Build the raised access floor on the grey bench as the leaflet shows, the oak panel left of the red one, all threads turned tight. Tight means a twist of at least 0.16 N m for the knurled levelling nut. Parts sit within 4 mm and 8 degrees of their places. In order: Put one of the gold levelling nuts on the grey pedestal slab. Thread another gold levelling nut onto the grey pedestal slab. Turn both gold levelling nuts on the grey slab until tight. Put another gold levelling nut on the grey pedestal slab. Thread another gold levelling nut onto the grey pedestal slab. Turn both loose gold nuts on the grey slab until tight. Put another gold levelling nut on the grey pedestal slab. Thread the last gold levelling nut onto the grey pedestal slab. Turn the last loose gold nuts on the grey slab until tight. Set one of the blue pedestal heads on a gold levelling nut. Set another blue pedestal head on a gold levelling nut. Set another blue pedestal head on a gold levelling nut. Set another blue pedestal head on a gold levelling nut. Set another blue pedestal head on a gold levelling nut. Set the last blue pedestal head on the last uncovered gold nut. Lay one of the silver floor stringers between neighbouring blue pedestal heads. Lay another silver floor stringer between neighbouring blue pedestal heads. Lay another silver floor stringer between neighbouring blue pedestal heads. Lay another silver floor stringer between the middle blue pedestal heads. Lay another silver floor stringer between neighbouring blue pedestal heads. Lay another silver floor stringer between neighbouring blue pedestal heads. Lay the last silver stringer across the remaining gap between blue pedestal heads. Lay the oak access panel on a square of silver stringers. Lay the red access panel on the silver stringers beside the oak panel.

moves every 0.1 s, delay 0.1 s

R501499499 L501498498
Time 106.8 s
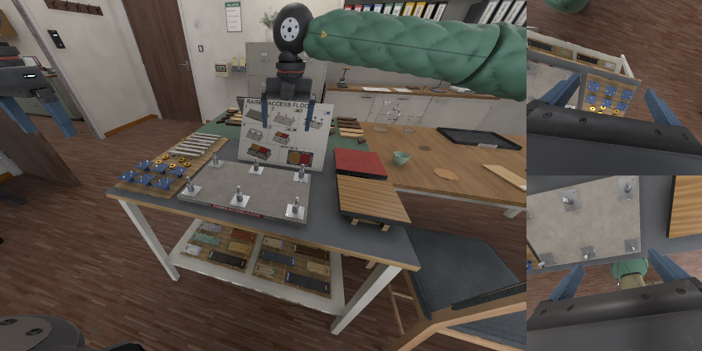C536 R517547374500600500598500479110e632510325 L378539347500600500402500521110e324490233

B503499499
B511497497
B521496494
B527494492
B527494491
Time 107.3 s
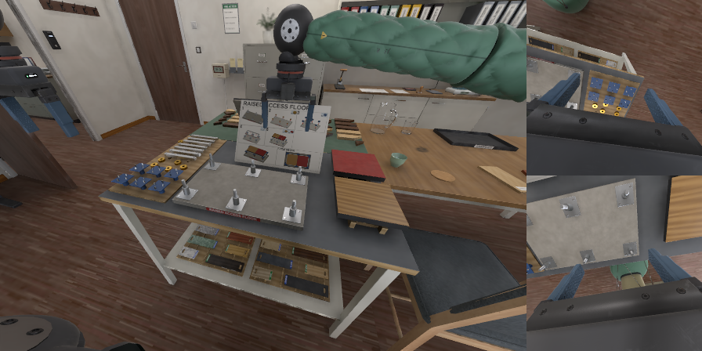C536 R517547375500600500598500479110e632510326 L379539347500600500402500521110e323490233

R501498498 B522495493
B512497496
hold
L498497494
hold
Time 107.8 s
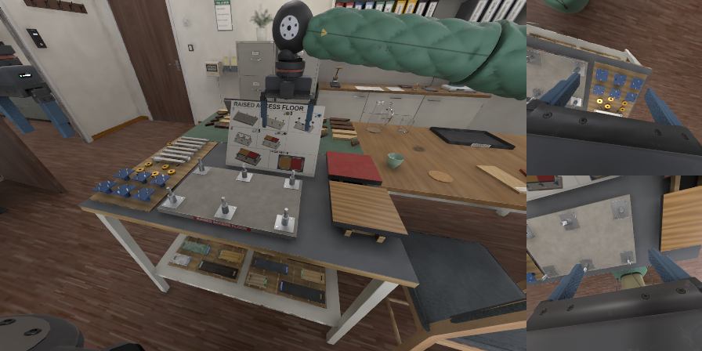C536 R516547373500600500598500479110e632509325 L378539345500600500402500521110e323490231

hold
hold
hold
hold
hold
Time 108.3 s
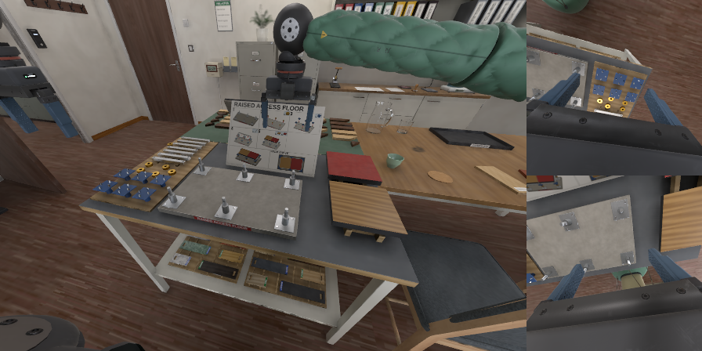C536 R517547374500600499598500479110e632510325 L378540347500600500402500521110e323490232

hold
hold
hold
L501499499
L499499498
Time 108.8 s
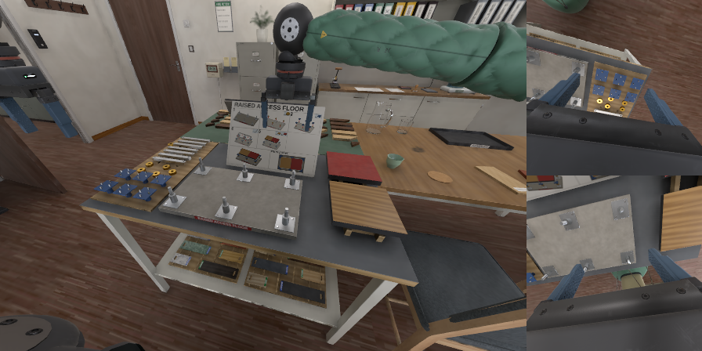C536 R517547374500600500598500479110e632510325 L378540347500600500402500521110e324490233

L498500498500499499500
L497501499500498499500e495508507
L496502500501498499500e493512507
L494504501501497498500e493513506
L493505501500497498500e493513506
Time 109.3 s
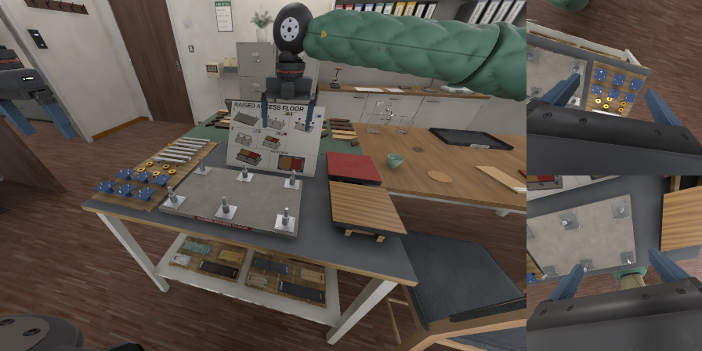C536 R517547374500600500598500479110e632510325 L376541347502600500402502519110e322493232

L493505501500496498500e492515507
L493506502501496497500e492517508
L492508503501496497500e491519507
L491510503500496497500e490522509
L492511504500495497500e489524509
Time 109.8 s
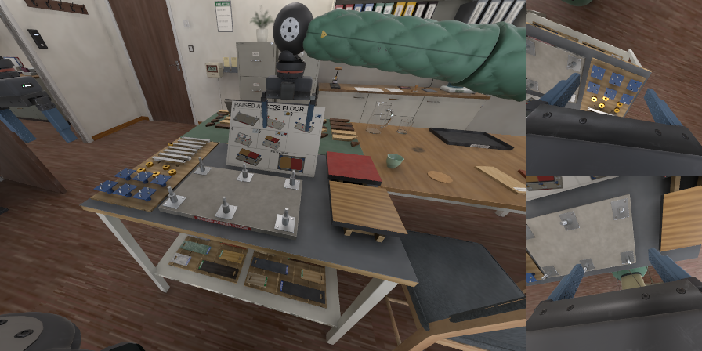C536 R517547374500600500598500479110e632510325 L372545349507600501401507511110e319501232

L492512505500495496500e489526510
L493512506500495496500e490526512
L493513507500495496500e490527513
L494515507500495497500e490529514
L495516508499495497500e490530516
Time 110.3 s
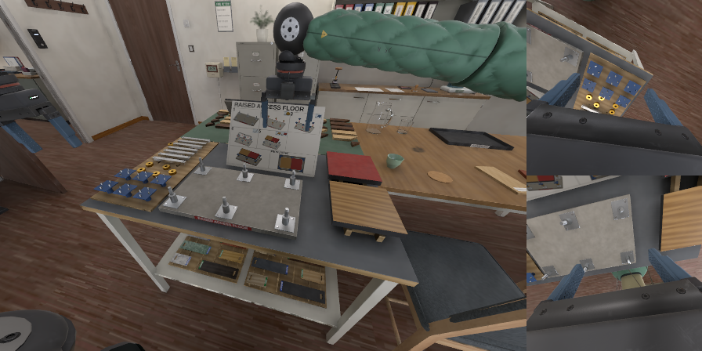C536 R517547374500600500598500479110e632510325 L368553353514599502401514502110e314513234

L496517510499495496500e491531518
L497517512499495496500e492530519
L500517513499495497500e493529521
L502517514499495497500e494529523
L503518515499496497500e495529524
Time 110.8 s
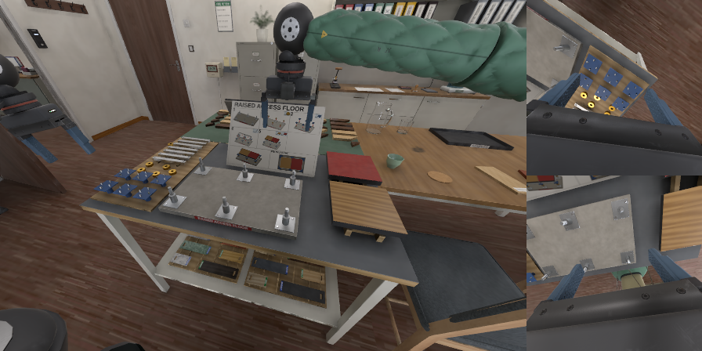C536 R517547374500600500598500479110e632510325 L366563359521598501403521492110e310528241

L505518516498496497500e496527526
L507517517498496498500e497526528
L509516518498496498500e499524531
L510515518498497498500e500523531
L512514519498497499500e501520532
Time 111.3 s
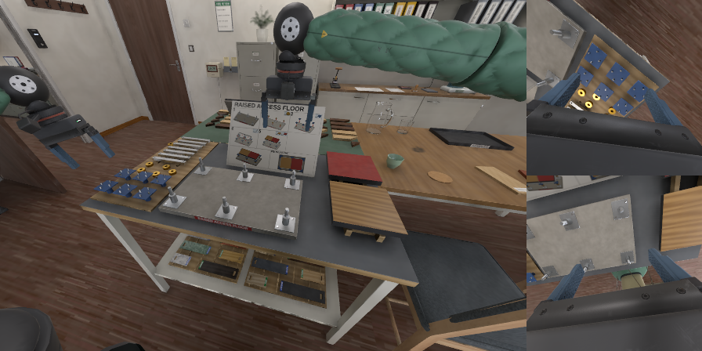C536 R517547374500600500598500479110e632510325 L369573369526597500405526485110e308541252

L513512520499497500500e502517532
L515512520499497500500e503517534
L516510520499497501500e505513535
L516508520498497501500e505509534
L516507520498498501500e506507535
